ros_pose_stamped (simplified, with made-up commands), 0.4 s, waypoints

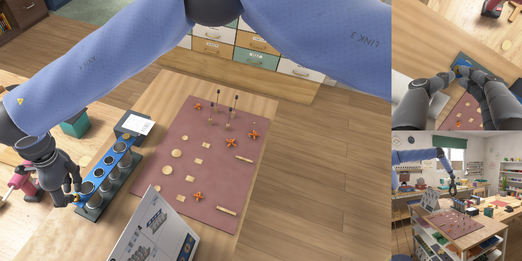R 868 175 177, 1 0 -100, 72 -69 0, 6, tips 0 -15 177, 15 14 178, -15 14 178. Base. Camera 366 212 909, 41 -49 -77, -75 -66 2
pose: {position: {x: 0.8683, y: 0.1753, z: 0.1770}, orientation: {x: -0.920, y: -0.392, z: -0.005, w: 0.000}}
gripper: {position: 0.0062}
thumb: {thumb_x: 0.0000, thumb_y: -0.0150, thumb_z: 0.1766}
index: {index_x: 0.0152, index_y: 0.0135, index_z: 0.1778}
middle: {middle_x: -0.0152, middle_y: 0.0138, middle_z: 0.1784}
base: {forward: 0.0000, left: 0.0000, turn_left: 0.000}

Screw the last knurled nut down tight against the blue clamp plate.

pose: {position: {x: 0.8690, y: 0.1747, z: 0.1531}, orientation: {x: -0.921, y: -0.388, z: -0.005, w: 0.000}}
gripper: {position: 0.0067}
thumb: {thumb_x: 0.0000, thumb_y: -0.0152, thumb_z: 0.1767}
index: {index_x: 0.0152, index_y: 0.0137, index_z: 0.1778}
middle: {middle_x: -0.0152, middle_y: 0.0137, middle_z: 0.1784}
